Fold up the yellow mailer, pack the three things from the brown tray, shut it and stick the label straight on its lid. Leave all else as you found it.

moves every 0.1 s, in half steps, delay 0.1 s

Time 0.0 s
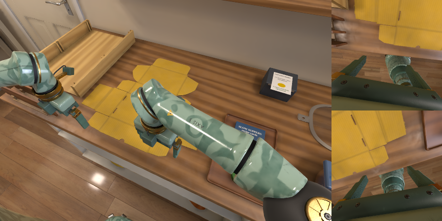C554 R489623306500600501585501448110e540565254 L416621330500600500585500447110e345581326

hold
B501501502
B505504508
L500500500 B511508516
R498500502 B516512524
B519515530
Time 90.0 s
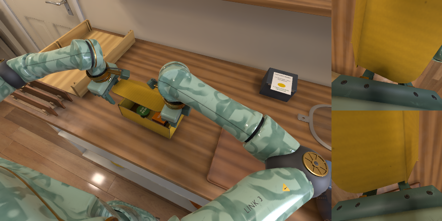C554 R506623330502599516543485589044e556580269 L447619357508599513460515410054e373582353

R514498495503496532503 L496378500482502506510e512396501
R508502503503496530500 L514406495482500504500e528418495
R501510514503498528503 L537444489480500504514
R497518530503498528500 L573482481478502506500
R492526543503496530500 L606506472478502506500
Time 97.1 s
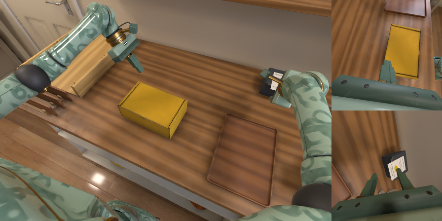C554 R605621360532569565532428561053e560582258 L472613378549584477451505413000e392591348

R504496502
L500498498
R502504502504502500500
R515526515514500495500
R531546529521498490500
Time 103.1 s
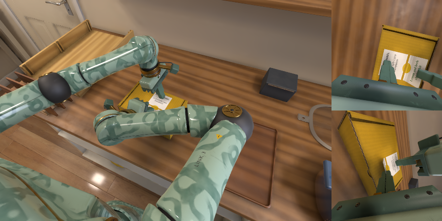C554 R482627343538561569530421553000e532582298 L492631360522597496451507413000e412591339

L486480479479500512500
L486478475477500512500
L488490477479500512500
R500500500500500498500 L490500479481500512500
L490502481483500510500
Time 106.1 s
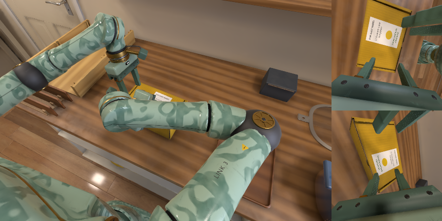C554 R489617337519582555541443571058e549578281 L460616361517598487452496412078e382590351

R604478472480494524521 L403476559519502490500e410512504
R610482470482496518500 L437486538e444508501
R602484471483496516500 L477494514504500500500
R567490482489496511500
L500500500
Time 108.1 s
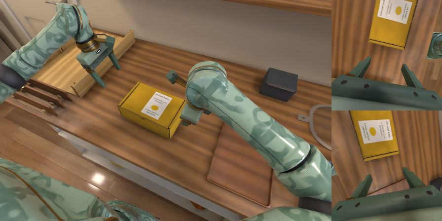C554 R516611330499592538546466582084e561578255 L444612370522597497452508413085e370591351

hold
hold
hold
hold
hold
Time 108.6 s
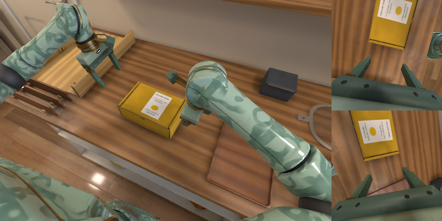C554 R516611330499592538546466582084e561578255 L444612370522597497452508413085e370591351

done
